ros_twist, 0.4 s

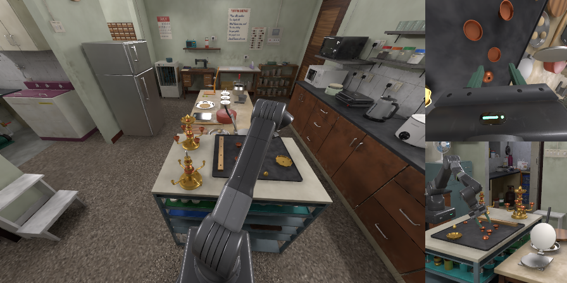R 737 -272 87, 33 36 -87, 75 47 47, 56. Base. Camera -81 5 679, 79 6 -61, 7 -100 0

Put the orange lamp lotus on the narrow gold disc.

twist: {linear: {x: 0.019, y: -0.006, z: -0.014}, angular: {x: 0.64, y: 0.21, z: -0.75}}
gripper: {position: 0.056}
cmd_vel: {linear: {x: 0.000, y: 0.000}, angular: {z: 0.000}}
